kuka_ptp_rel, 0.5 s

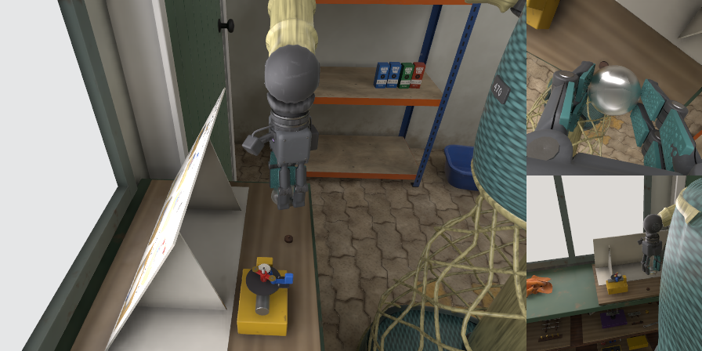R joints 102 19 69 120 91 70 75, 537 88 138, 0 -1 -100, 39 -92 1, 53. Torso joints 749. Camera 482 617 580, 15 -78 -61, -98 -19 0

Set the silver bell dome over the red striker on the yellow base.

PTP_REL {A1 -0.33, A2 -11.62, A3 4.06, A4 -8.51, A5 3.50, A6 2.09, A7 -6.57}
GRIP(47.7)
